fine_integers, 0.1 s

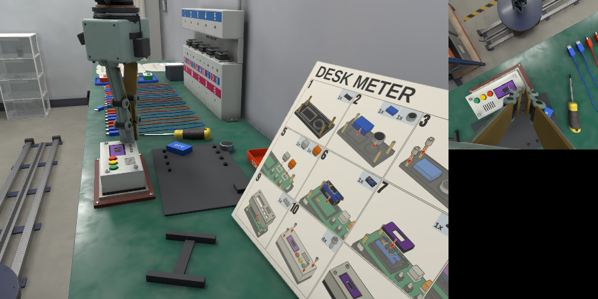R 660 317 80, 0 0 -100, -26 97 0, 7. Base. Camera 1214 -178 346, -48 79 -40, 85 52 1
65953,31734,7984,4056,-31145,-4,728,0,0,0

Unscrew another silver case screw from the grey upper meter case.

65955,31729,7983,3930,-31161,-4,1457,5,-1,0
